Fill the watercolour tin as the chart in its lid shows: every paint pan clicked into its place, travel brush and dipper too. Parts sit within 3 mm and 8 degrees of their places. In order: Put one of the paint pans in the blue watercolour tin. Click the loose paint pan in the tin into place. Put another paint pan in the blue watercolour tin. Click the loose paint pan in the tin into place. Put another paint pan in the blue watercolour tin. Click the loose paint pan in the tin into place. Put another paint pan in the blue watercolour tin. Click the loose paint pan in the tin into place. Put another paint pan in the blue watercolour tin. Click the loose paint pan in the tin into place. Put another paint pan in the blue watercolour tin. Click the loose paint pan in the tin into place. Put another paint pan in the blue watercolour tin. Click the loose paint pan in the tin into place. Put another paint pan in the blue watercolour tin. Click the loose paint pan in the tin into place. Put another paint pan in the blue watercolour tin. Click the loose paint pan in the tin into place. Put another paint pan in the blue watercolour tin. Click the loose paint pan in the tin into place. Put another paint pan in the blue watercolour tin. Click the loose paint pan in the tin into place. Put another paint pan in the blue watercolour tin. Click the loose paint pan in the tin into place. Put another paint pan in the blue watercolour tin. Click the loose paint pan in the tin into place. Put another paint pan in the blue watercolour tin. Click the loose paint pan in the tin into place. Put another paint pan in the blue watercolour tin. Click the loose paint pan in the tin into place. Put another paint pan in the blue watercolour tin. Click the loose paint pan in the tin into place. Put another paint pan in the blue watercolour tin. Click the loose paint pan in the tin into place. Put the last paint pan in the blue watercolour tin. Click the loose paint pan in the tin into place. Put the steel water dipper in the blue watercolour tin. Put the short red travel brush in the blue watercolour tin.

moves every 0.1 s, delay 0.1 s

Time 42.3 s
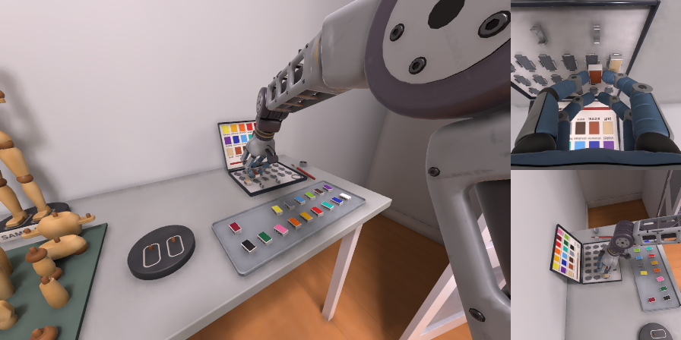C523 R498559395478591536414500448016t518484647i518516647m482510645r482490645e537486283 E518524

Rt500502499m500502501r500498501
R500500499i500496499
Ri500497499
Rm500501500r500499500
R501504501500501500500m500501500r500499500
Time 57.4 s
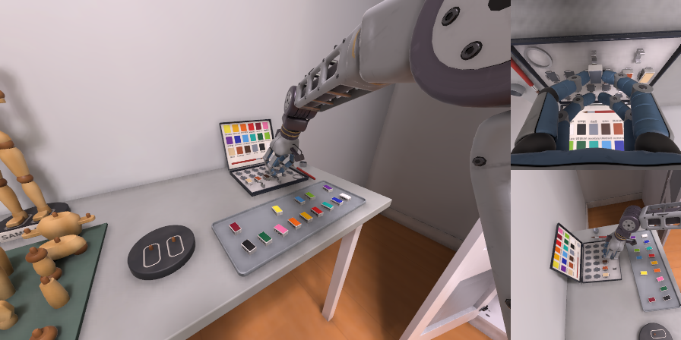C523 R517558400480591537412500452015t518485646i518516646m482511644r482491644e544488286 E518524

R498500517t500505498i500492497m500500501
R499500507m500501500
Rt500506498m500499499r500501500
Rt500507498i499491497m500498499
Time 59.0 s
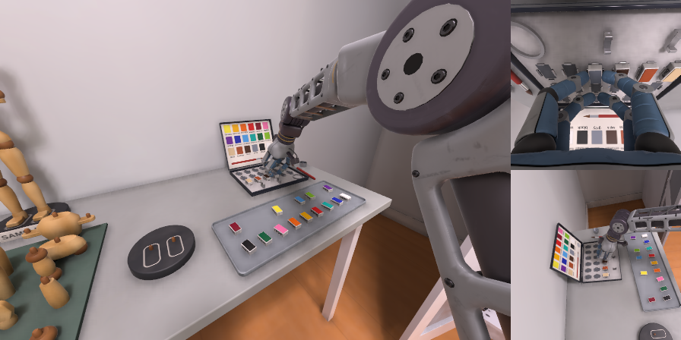C523 R516564406479591537413500451017t518483647i518516646m482509644r482492644e543491291 E518524

Rm500502500r500498500
Rt500497499i500504500m500504500r500496500
R500499500t500496499i500505500m500504500r500496500
R500496500t500497500i500506501
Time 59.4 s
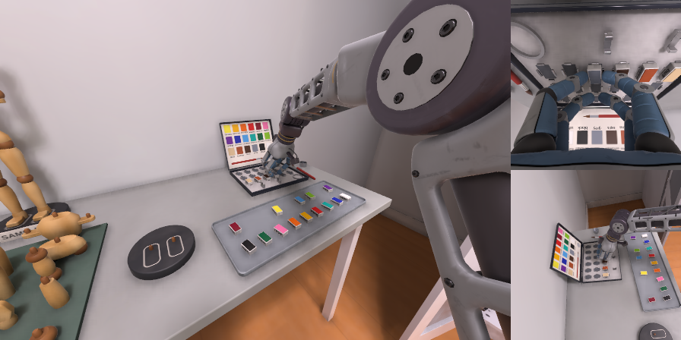C523 R517564406479591537413500451022t518480646i518518645m482513644r482488644e543491291 E518524

R500491500500501500500t500499500i500506501
R502487501500501501500
R510489505498500504500t500501500i500499500m500503501r500496501
R518496510496499508500m500505502r500494502
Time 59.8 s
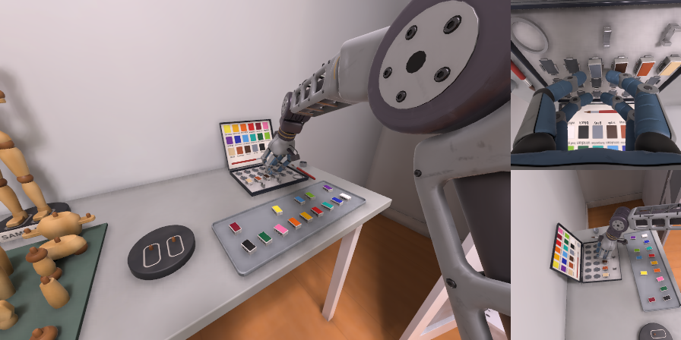C523 R518560406478591536413498451027t518479646i518522646m482514644r482487644e544491291 E518524

R515506509i500498500m500505502
R506512504498500503500m500504502r500496502
R499517501r500497501
R498521500
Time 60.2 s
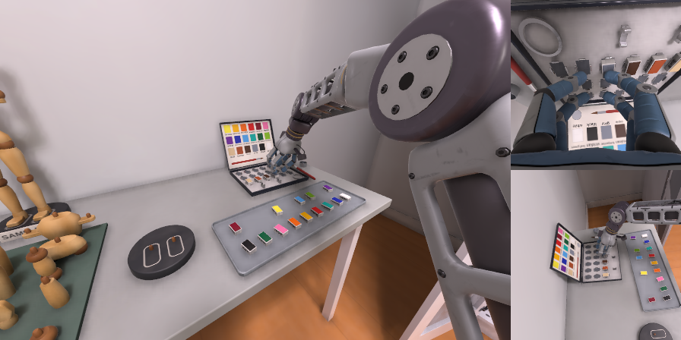C523 R521562409472590533413491451024t518480646i518520645m482520646r482481646e547493295 E518524

R499521500
R500519501i500501504
R501518501
Ri500503506
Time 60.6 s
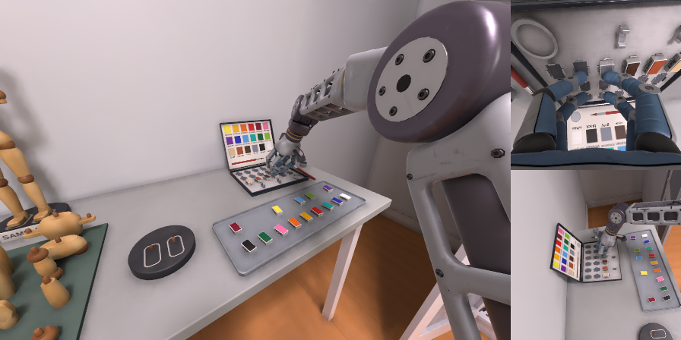C523 R520564409471590532413489451023t518480646i518519642m482520647r482480646e547494295 E518524

Ri500503507
R501511501i500504507
R501500501i500505507
R500489498i500505507
R497480491i500505505
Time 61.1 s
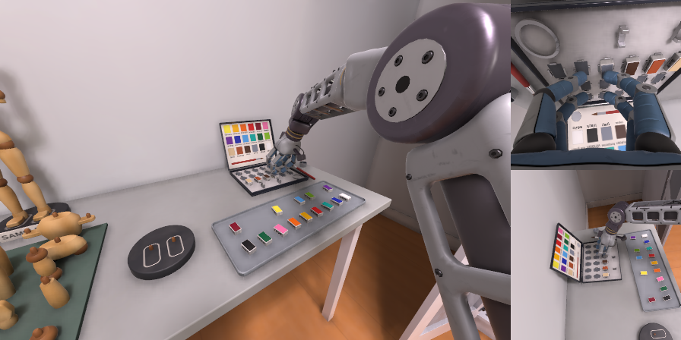C523 R521562409471591531413490451024t518480646i518520648m482520647r482480646e547494295 E518524

R492478478502499499500i500501500
R488488462502498499500i500497497
R484496452501496499500i500497496
R483500447501496499500
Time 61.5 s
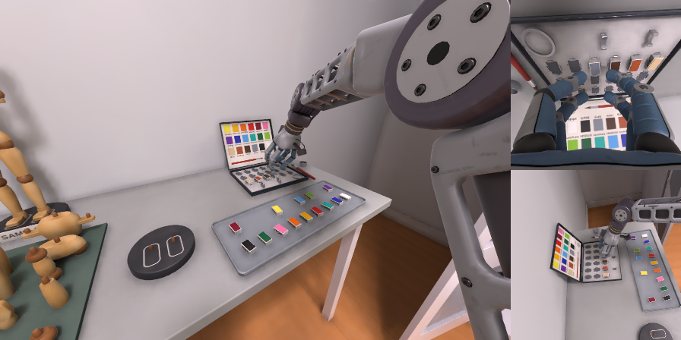C523 R517556398472590533414492449026t518480646i518521649m482520647r482480646e546485282 E518524

R483502447500496498500
R483501447500496498500
R483502448500496499500
R483501448500496499500
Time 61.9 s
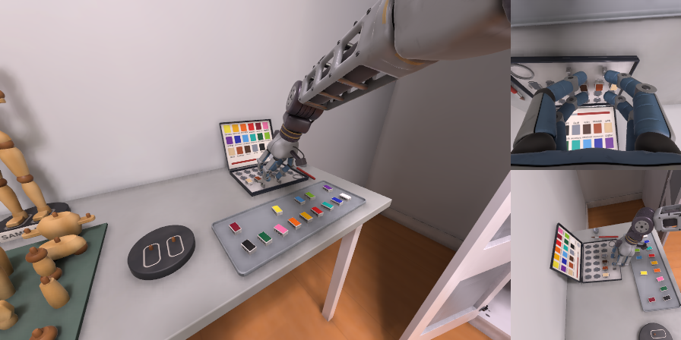C523 R510557373472590532417494444025t518480646i518521647m482520647r482480646e545477263 E518524

R483501447500496499500
R483501447500496499500
R483502447501496499500
R483502448501496499500
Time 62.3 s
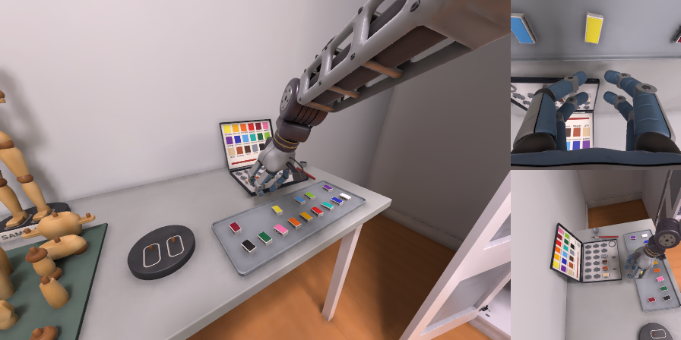C523 R503557352472590532420496440025t518480646i518521647m482520647r482480646e547473245 E518524

R484501448500496499500
R484501448500496499500
R484501450500496499500
R485501454500496499500
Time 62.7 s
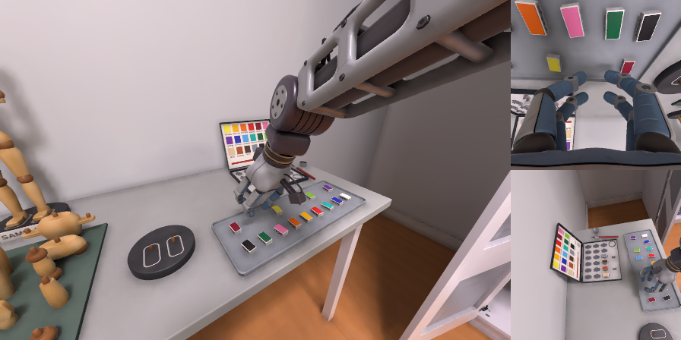C523 R498558333471590532423498436025t518480646i518521647m482520647r482480646e552471229 E518524

R488501462500496499500
R491501472500496499500
R494501483500497500500
R497500492500498500500
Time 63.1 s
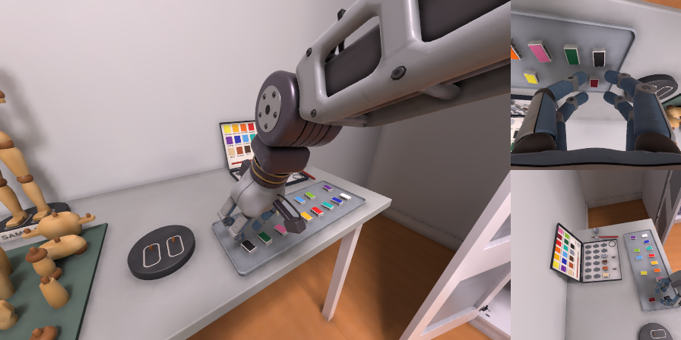C523 R494558319471591531427500432025t518480646i518521647m482520647r482480646e557472221 E518524

hold
R500500500
hold
R500502501
R502508501
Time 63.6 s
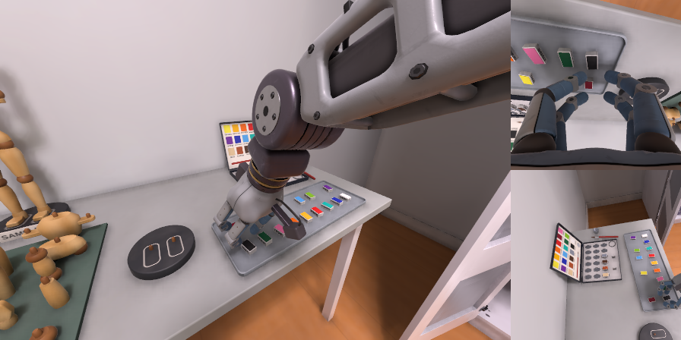C523 R493558318471591531427500431025t518480646i518521647m482520647r482480646e557472221 E518524

R503515502
R503517502
R502516501t500501500i500498500m500498500r500501500
R501511500t500504500i500494500m500495500r500504500
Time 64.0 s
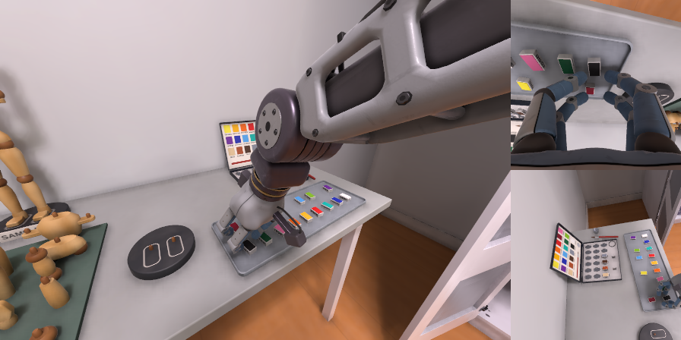C523 R494564319471591531427500431025t518480646i518521647m482520647r482480646e556472223 E518524

R500507500
R500503500t500504500r500504500
Rt500506498i500490497m500491497r500508497
Rt500517493i500474488m500475488r500524489
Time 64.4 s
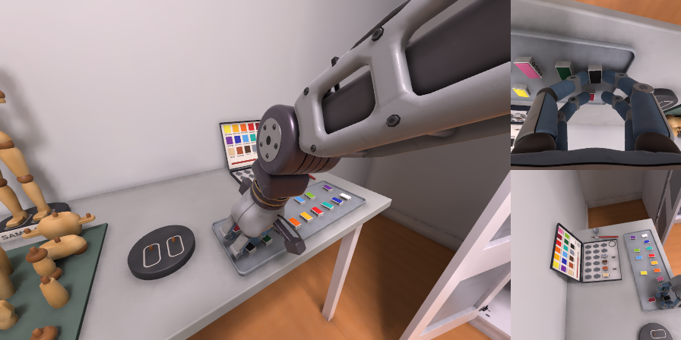C523 R494566318471591531427499431016t518484646i518516647m482514646r482485646e555472224 E518524

Rt500526486i500462477m500464478r500535479
R500502501t500522488i500467481m500476485r500524486
R500497501t500518492i500474487m500485492r500515493
R500489500t500511496i500483494m500494498r500506498
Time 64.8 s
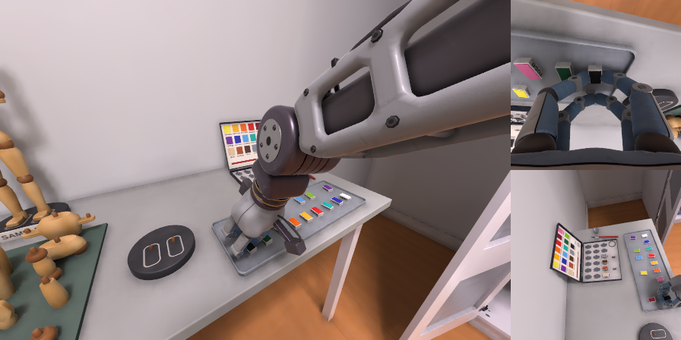C523 R494566319471591530427499431013t518486645i518514646m482504642r482494642e555472224 E518524

R502480505t500510496
R505474514500502500500t500506498i500489496m500500501r500500501
R510478528500503500500t500505499i500492498m500502501r500498502
R514488541500504500500t500504499i500493498m500503501r500497501
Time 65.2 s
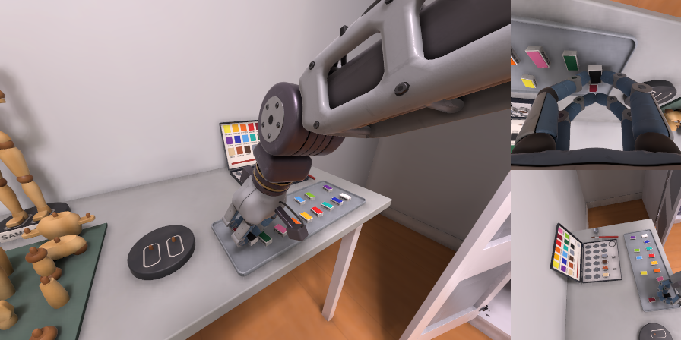C523 R495558322471591531426500432014t518484646i518515646m482506644r482492644e555472224 E518524

R517498550500504500500t500504499i500494499m500503501r500497501
R518502553500504499500i500494498
R518502553500503499500
R518502552501503500500
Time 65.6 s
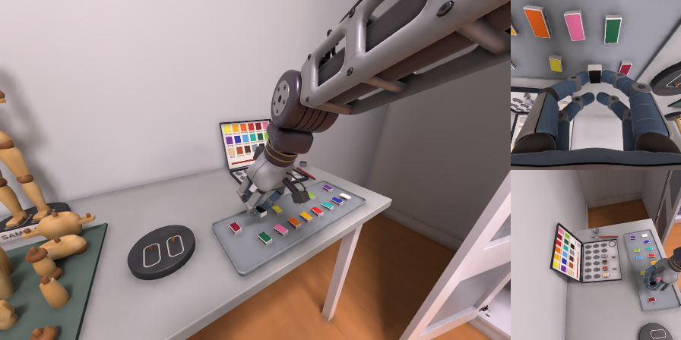C523 R502556342473591532423500436015t518484647i518515647m482508645r482489645e549472239 E518524

R518502552501504500500i500495498m500502500r500498500
R518501552501504500500t500503499i500496499m500502501r500498501
R518501553500504500500i500497499m500503501r500497501
R518502553500504500500i500495498m500501500r500499500
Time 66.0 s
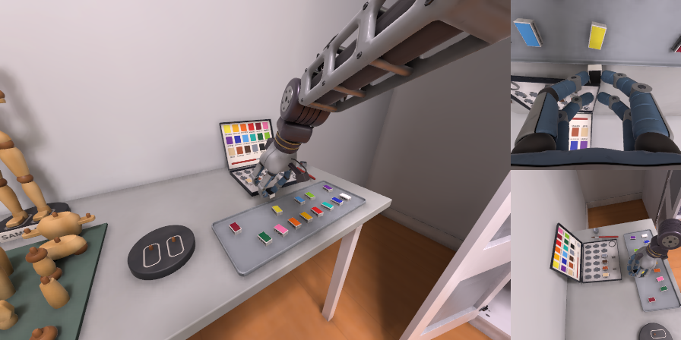C523 R509557364474591533420499440016t518484647i518515647m482510645r482488645e546475256 E518524

R518502552501504500500t500504499
R518502552501503500500m500499500r500501500
R518501552501503500500t500504498i500494498m500499500r500501500
R518502553501504500500
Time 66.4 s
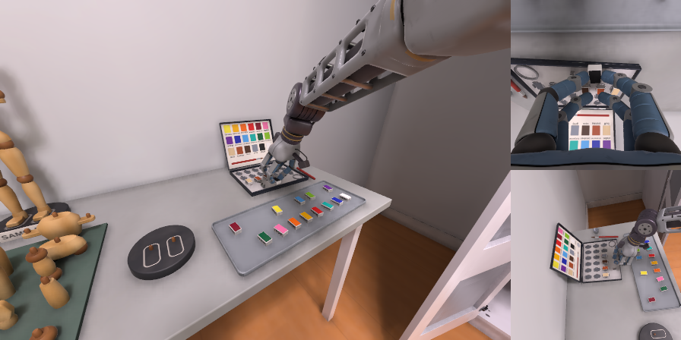C523 R516558385476591534417499444016t518484647i518515647m482511645r482487645e545481275 E518524

R517501549501504500500
R515502545500504500500t500505498i500493497m500498499r500502499
R513501536500504500500t500506498i500491497m500496499r500504499
R510501527501504500500t500505499i500493498m500499500r500501500
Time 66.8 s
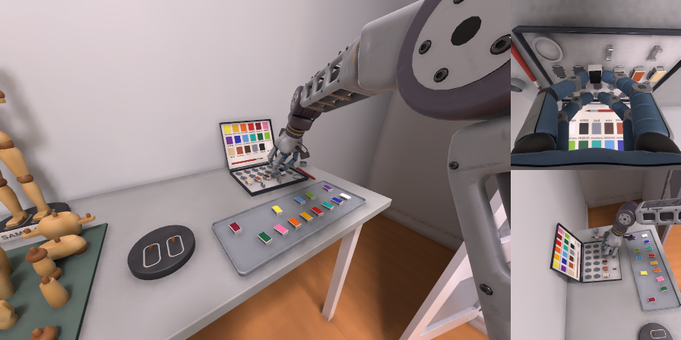C523 R523558405478591535415499448015t518484646i518515647m482509645r482489645e546490290 E518524

R505500516m500499500r500501500
Rm500501500r500499500
R500500502t500504498i500494498m500502500r500499500
R500500500
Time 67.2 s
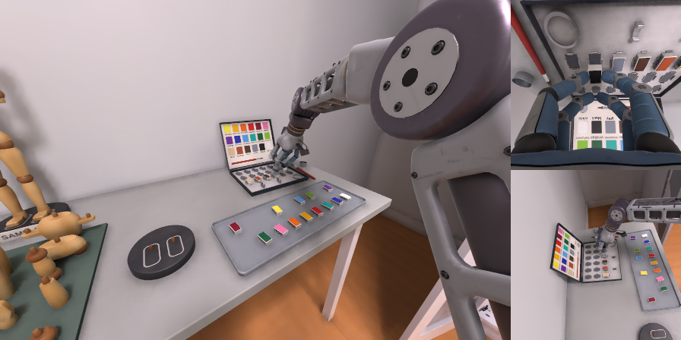C523 R525559410479591537413500450015t518484647i518515647m482508645r482490645e546493294 E518524

Rr500499500
R500501499
R500507500
R500513500500501500500i500493498m500499500r500501500
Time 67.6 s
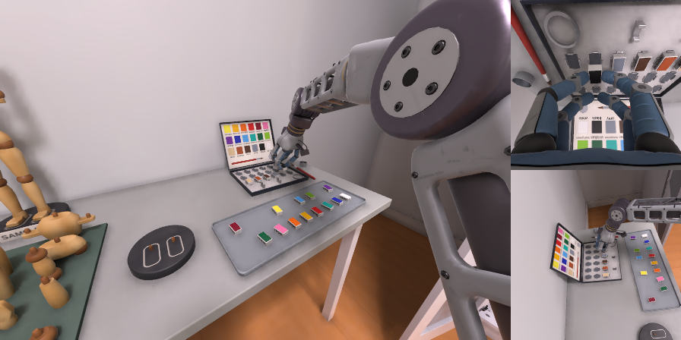C523 R525559410479590537413500450015t518484646i518515647m482510645r482489645e546493294 E518524

R500514500t500505498i500492497m500498499
R500510499t500504499i500494498
R500507499t500501500i500498500m500501500
R500505500t500499500i500501500r500499500
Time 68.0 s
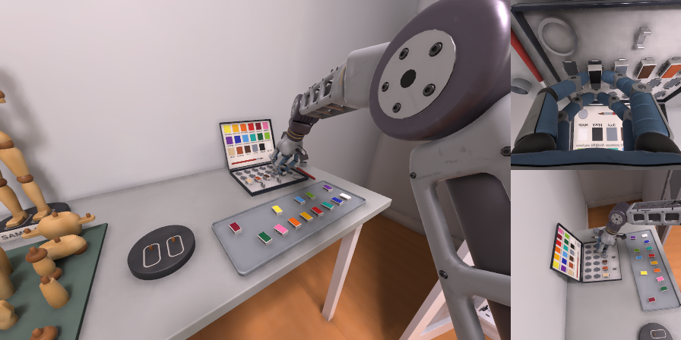C523 R525564410479590537413500451015t518484646i518515647m482508644r482490645e546493294 E518524

Rm500502501r500498500
Rt500499500i500502500m500502501r500497500
Rm500503500
Rt500497500i500505500m500504500r500496500
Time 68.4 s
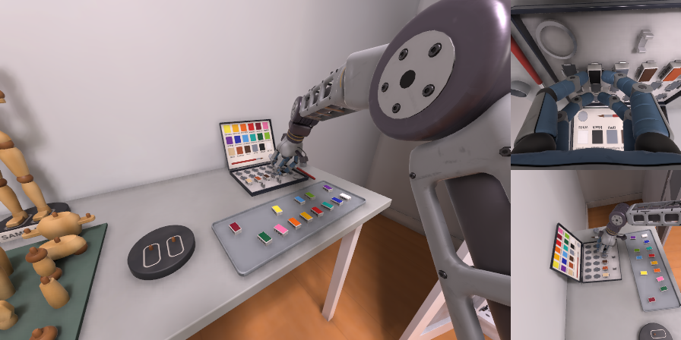C523 R525564410479590537413500451018t518482647i518516647m482510645r482488645e546493294 E518524

R500499500i500506500
R500496500
R500490500t500500499i500507501
R501487501t500501500m500501500
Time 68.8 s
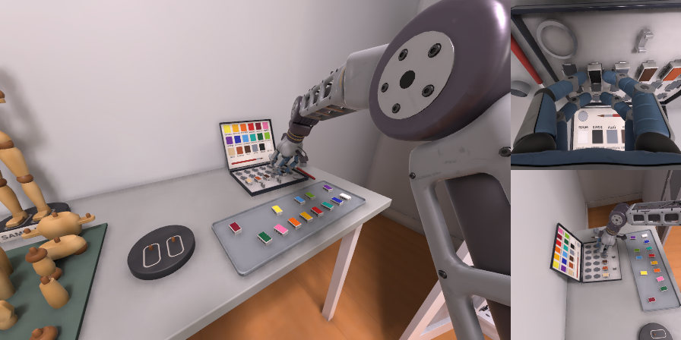C523 R525564410479591537413500451025t518479647i518520646m482514645r482485645e546493294 E518524

R510490506497500504500i500501500m500504501r500497501
R518497510495499507500i500499500m500505501r500496501
R516506509496499506500t500499500i500498500m500505501
R506511504r500497501
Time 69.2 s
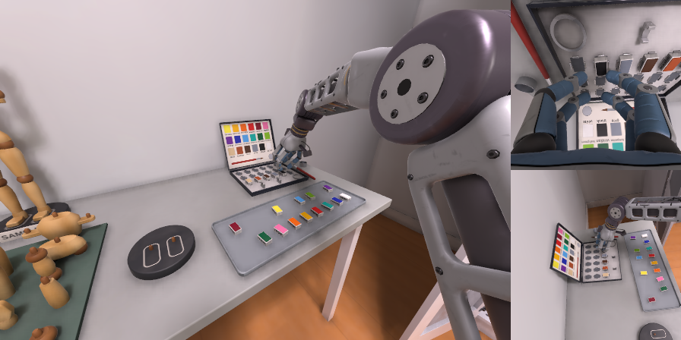C523 R529560413473591533413492451026t518480647i518522647m482517646r482482645e550496298 E518524

R499517501m500502501
R498521500
R498522500
hold
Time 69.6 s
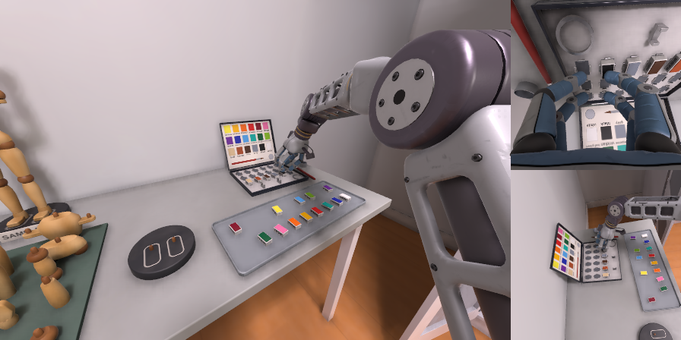C523 R529563413471590533413491451024t518479646i518519643m482520647r482480646e550497299 E518524

Ri500502505
hold
Ri500503506
R501512501i500504507
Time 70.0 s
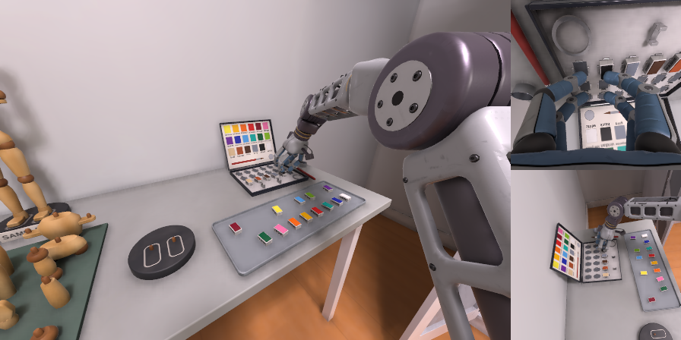C523 R529563413471590532413490451024t518479646i518519643m482520647r482480646e550497299 E518524

R501500501
R503489498i500505506
R506480493
R514479483i500501500
